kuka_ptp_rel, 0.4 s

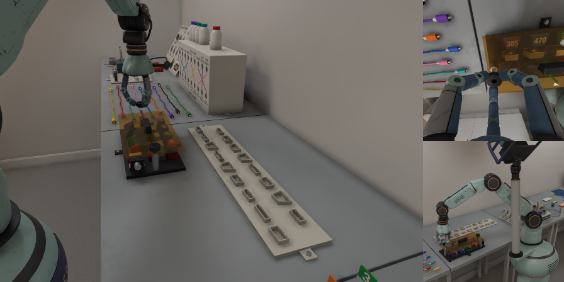R joints -60 39 82 -8 56 -169, 283 502 106, 0 0 -100, -60 -80 0, 24, tips 0 -18 146, 17 10 146, -19 11 146. Torso joints 283. Base. Camera 185 -399 393, 32 84 -43, 94 -35 3

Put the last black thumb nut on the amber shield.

PTP_REL {A1 0.22, A2 1.23, A3 0.46, A4 -0.14, A5 -1.71, A6 0.05}
GRIP(8.7)
SET_thumb({thumb_x 0.0, thumb_y -2.7, thumb_z 2.6})
SET_index({index_x 3.5, index_y 3.0, index_z 2.9})
SET_middle({middle_x -3.6, middle_y 1.5, middle_z 2.6})
